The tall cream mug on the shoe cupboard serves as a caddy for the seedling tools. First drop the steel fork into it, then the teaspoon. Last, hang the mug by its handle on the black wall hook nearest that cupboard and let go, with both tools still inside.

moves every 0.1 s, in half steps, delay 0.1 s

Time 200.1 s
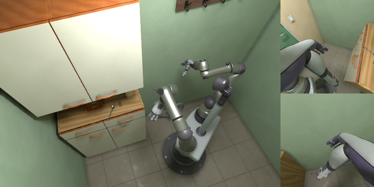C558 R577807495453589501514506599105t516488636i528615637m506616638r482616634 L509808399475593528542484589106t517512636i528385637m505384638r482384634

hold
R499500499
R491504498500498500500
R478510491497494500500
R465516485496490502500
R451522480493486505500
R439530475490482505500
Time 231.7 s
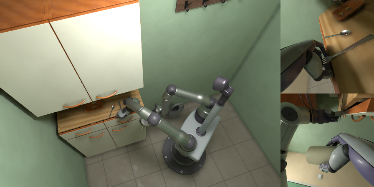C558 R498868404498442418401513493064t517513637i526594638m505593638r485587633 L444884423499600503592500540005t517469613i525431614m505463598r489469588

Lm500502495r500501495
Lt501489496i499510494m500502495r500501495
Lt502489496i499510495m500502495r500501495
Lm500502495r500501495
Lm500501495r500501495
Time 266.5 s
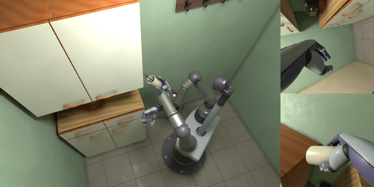C558 R518821473406465496501486599064t517513637i526594638m505593638r485587634 L501821376489554417595482476023t517468637i524429637m506428638r489470588

R522410539513530509500i502487499m499492499r498499500
R522404539515530511500i502487499m499492499r498499500
R522402536516530509500i502488499m499492499r498499500
R521402533516530509500i502488499m499492499r498499500
R523400531516530509500i502488499m499492499r498499500
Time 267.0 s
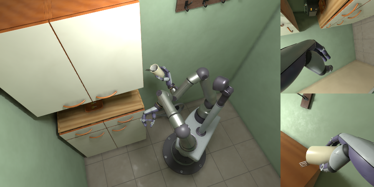C558 R524796484411457516529474592064t516513637i526594638m506593638r485587634 L501821376489554417595482476023t517468637i524429637m505428638r489470588

R524402533515530508500i502488500m499492499r498499500
R527400533515530508500i502488500m499492499r498499500
R526402528515528508500i502488500m499492499r498499500
R528400525515528508500t503521497i502488499m499492499r498499500
R528402523515530508500i502487499m499492499r498499500
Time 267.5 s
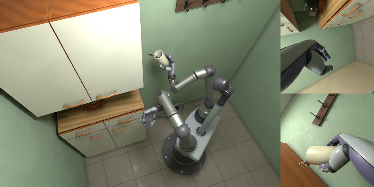C558 R531768493421447533555464575064t516513637i526594638m506593638r485587634 L501821376489554417595482476023t517468637i524429637m506428638r489470588

R532402521516532506500i502488499m499492499r498499500
R535400521516532506500i502488500m499492499r498499500
R536404517516530506500t503522497i502488500m499492499r498500500
R536408514516530506500i502488500m499492499r498500500
R537412512516532506500i502488499m499492499r498500500
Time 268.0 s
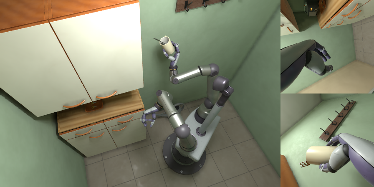C558 R541741499436438545576459550064t517513637i526594638m505593638r485587634 L501821376489554417595482476023t517468637i524429637m505428638r489470588

R539416511513532506500t502521497i502488499m499492499r500498500
R541420508513532506500i502488499m499492499
R541424505514532505500i502488499m499492499
R540428504514534505500t502522497i502488500m499492499r500500499
R541430499513534506500i502488500m499493499r500501500
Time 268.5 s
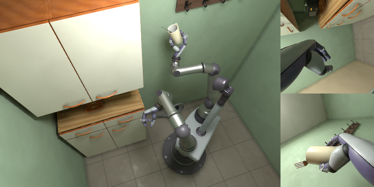C558 R552719502455429554589458519064t517513637i526593638m506593638r485587634 L501821376489554417595482476023t517468637i524429637m506428638r489470588

R544434499515532508500i502488500m499493499
R547434499513532509500i502488499m499493499r500498500
R547438499512532508500i502488499m499492499
R545440495512532508500i502488499m499492499
R547442496513534506500i502488500m499492499r499500500
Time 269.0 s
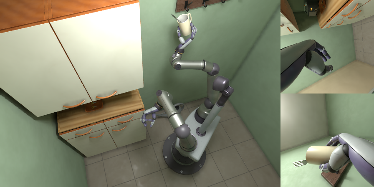C558 R565701501477420556592464486064t516513637i526593638m505593638r485587634 L501821376489554417595482476023t517468637i524429637m505428638r489470588

R544444494512534505500i502488500m499492499
R537454495509528505500i502488500m499492499
R527466494507522504500i502488499m499492499r500499500
R515480498504512501500t503522497i502488499m499492499
R507492498503504500500i502488499m499492499
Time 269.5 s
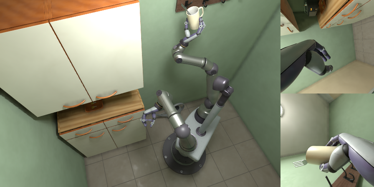C558 R576689500495415552586470459064t516513637i526593638m505593638r485587634 L501821376489554417595482476023t517468637i524429637m505428638r489470588

Ri502488499m499492499
Ri502488500m499493499
Ri502488500m499493499
R494498513i502488500m499493499
R487496529i502488499m499492499
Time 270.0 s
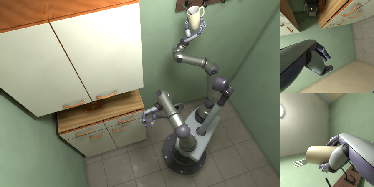C558 R576688500495415552586470459064t517513637i526594638m506593638r485587634 L501821376489554417595482476023t517468637i524429637m506428638r489470588

R478494548i502488499m499492499
R476492559i502488499m499492499
R471494565t502522497i502488499m499492499
R472494564i502488500m499493499
R476500556i502488500m499492499
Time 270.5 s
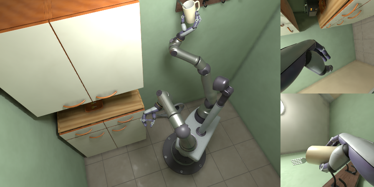C558 R570687514495414551586470459064t517513637i526593638m506593638r485587634 L501821376489554417595482476023t517468637i524429637m506428638r489470588

R485504546i502488500m499492499
R491504537i502488499m499492499
R491506527i502488499m499492499
R495512517i502488499m499492499
R496516510i502488500m499493499
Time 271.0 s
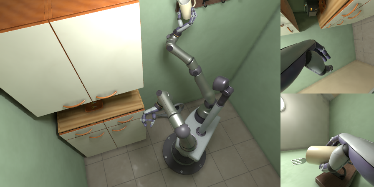C558 R566689525495414552586470459064t517513637i526593638m505593638r485587634 L501821376489554417595482476023t517468637i524429637m506428638r489470588

R496520507i502488500m499493499
R498520509i502488500m499492499
R502518507501496499500i502488499m499492499
R500520508503494494500i502488499m499492499
R503520508504492493500i502488499m499492499
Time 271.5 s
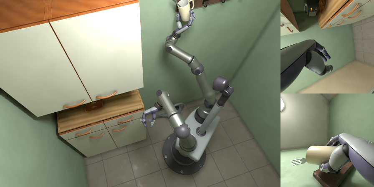C558 R565694527493414551586469460064t517513637i526593638m506593638r485587634 L501821376489554417595482476023t517468637i524429637m506428638r489470588

R503518511504492493500t501522497i502488500m499493499
R503516508503492494500i502488500m499493499
R503512506503494494500i502488500m499492499
R503506503i502488499m499492499
Ri502488499m499492499
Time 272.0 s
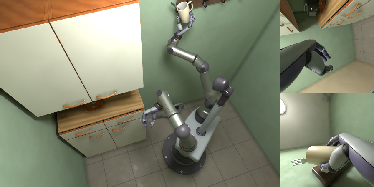C558 R566699529485414548587465465064t517513637i526593638m505593638r485587634 L501821376489554417595482476023t517468637i524429637m505428638r489470588

Rt502522497i502488499m499492499
Ri502488500m499492499
R500500500t502519498i501490500m499494499
Rt501508500i501496500m500497500
Rt500499500i500500499m500501500r500501500
Rt500499500i500501500
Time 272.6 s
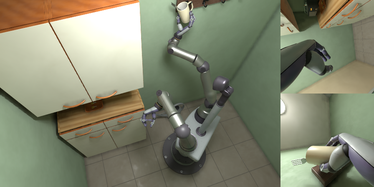C558 R566699529485414548587465465065t516512637i526594638m506593638r485587634 L501821376489554417595482476023t517468637i524429637m506428638r489470588

Rt500499500i500502500m500502500r500503500
Rt500499500i500503500m500503500r500503500
Rt501497500i500504500m500505500r500505500
Rt501490500i501509500m500510500r499513500
R500500500t501486500i501510501m500510500r498517500
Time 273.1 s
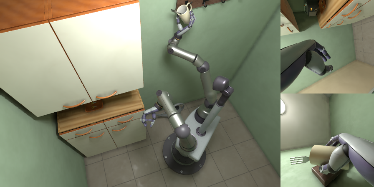C558 R566699529485414548587465465074t516507637i527598638m505598638r485592634 L501821376489554417595482476023t517468637i524429637m505428638r489470588

Rt500490500i501506500m500506500r499512500
Rt500497500
hold
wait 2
R501500493
R504502487
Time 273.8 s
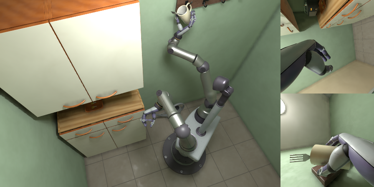C558 R566699529485414548587465465092t517496637i527605638m506605638r483606634 L501821376489554417595482476023t517468637i524429637m506428638r489470588

R506502478
R507504474
R508504470
R510504468
R512504460501498499500
